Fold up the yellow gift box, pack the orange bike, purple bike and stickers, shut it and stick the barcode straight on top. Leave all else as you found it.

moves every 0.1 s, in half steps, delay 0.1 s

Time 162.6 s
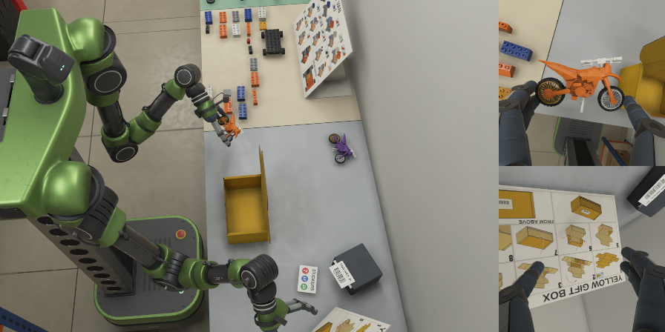C561 R526846316563575479552480583114t500434646i512565647m488565647e437855362 L471866492540591492520483403123t500570645i512428646m488431647e381864479

L512506350510518514500
L521512349509514511500
L529518349510510508500
L534520349509506505500
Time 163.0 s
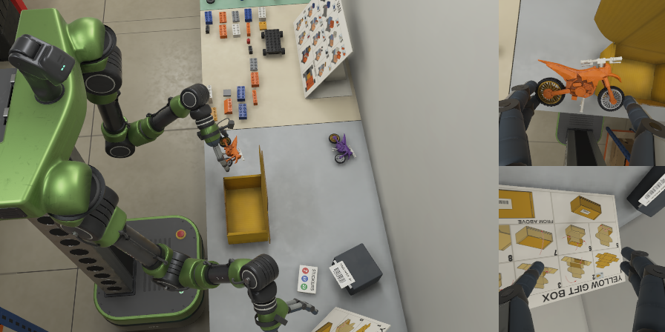C561 R526846316563575478552481583114t500434646i512565647m488565647e437855362 L474868465531595495511491401123t500570645i512428646m488431647e382864484

L536522348509504505500
L538524348509504503500
L537524352509504503500
L533522363508504503500
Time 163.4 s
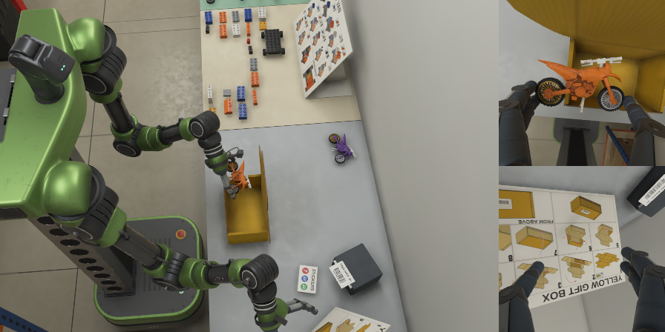C561 R526846316563575478552481583114t500434646i512565647m488565647e437855362 L480872442529596500509498400123t500570645i512428646m488431647e393865483

L523514398506502502500
L515508437
L506502470
hold
